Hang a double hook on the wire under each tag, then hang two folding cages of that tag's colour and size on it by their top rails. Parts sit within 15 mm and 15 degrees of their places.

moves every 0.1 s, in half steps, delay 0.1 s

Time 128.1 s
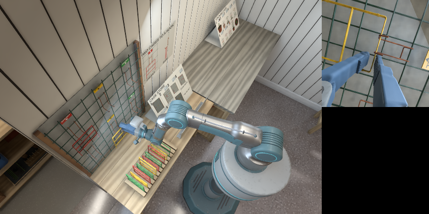C560 R444804394407509536492400505017e529707361

hold
hold
hold
R523490486
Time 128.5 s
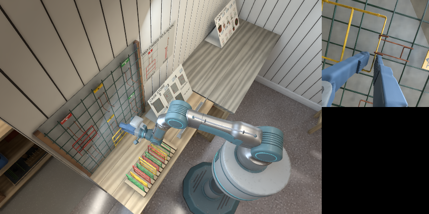C560 R444804393407509536492400505017e529707361

R542480473
R556462463
R557448466500498502507
R561444469500492502500
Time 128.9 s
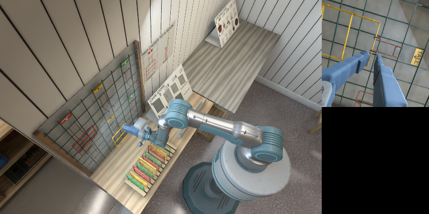C560 R453798387407509536492400505017e529698359

R562450473500484500500
R558470484500476500500
R550490495500468502500
R547504500500464502500
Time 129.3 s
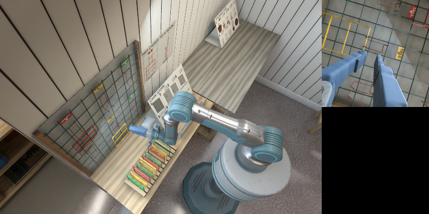C560 R464792383403509522491400504024e533691366

R545506500500462502500
R547506499500462500500
R547508499500462500500
R549510499500462500500
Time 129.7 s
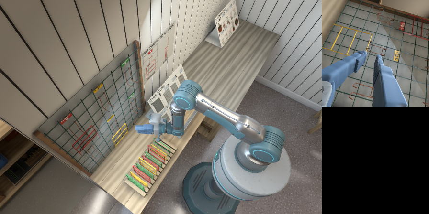C560 R473793383400509498491400501024e541693382

R549510499500460500500
R551510499500460500500
R551508499500458500500
R551510499500458500500
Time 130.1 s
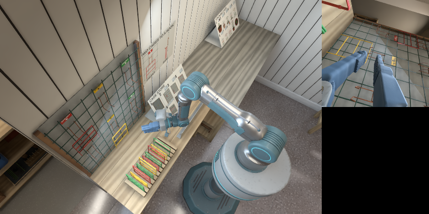C560 R482796383405509472491400499024e551695396

R553510500500458500500
R555512500500460500500
R553510500500460500500
R553510498500460500500
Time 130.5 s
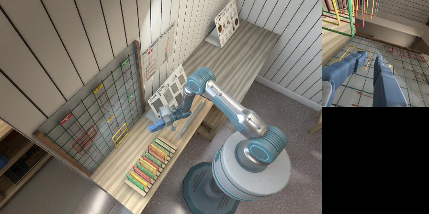C560 R493798383416509447491400496024e559699405

R551512497500458500500
R549514497500460498500
R547516497500460498500
R546518492500460500500
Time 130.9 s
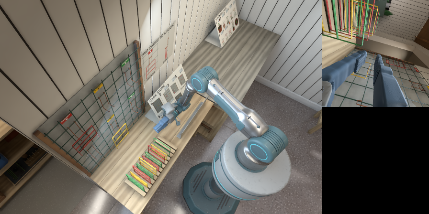C560 R503802383433510426492401494024e563704409

R542522492500460500500
R535526488500462500500
R525528484500466500500
R513528482502472500500
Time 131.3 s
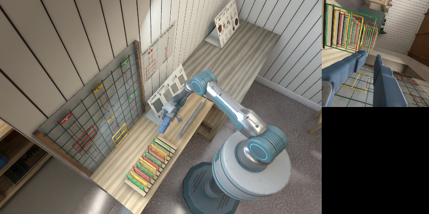C560 R510807382455510411493400493024e563714409

R505524483502478500500
R502514488
R501504492500496500500
hold
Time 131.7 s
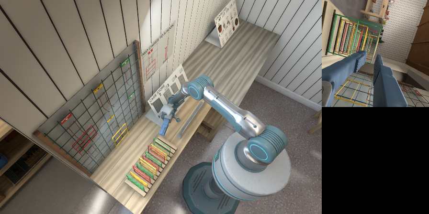C560 R511811380464510407494401491024e561719407

hold
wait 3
R499498496
hold
R499498496
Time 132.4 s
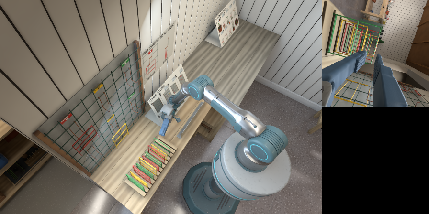C560 R510811379464510407494401491024e561719407

hold
hold
R488498479
R475500461
R470502452
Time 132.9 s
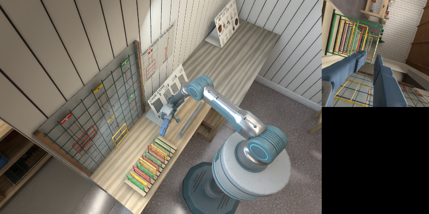C560 R509811377464510407494401491024e558718405

R473502456
R478502463
R481502468500500500476
R488504479
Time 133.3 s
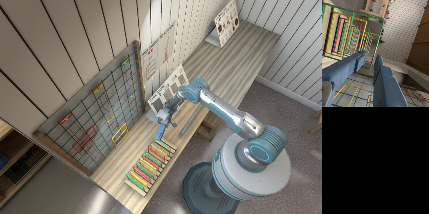C560 R503812369464510407494401491024e554719401

R496504491
R500502498
hold
R502498498
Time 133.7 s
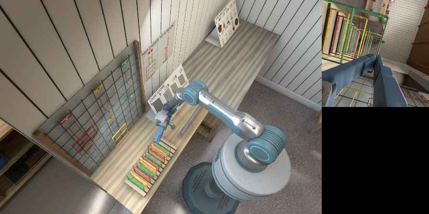C560 R502813367464510407494401492002e553720400

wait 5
R502496498
hold
hold
R502498500
hold
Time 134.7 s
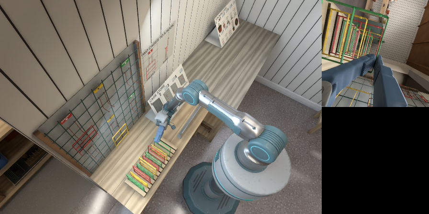C560 R502813368464510407494401492002e553719400

R502484498
R502460498
R500434498
R502418498
